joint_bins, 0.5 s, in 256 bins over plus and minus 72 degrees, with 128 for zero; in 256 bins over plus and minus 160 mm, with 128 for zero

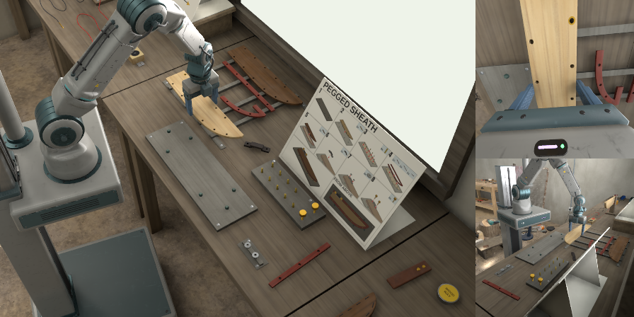R joints -1 39 23 114 -27 32 -60, 498 156 876, 0 1 -100, 97 22 1, 84. Torso joints 553. Base. Camera 128 -1191 2190, 23 62 -75, 94 -35 -1

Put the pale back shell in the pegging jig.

155 119 127 148 124 117 109 171 128 128 128 128
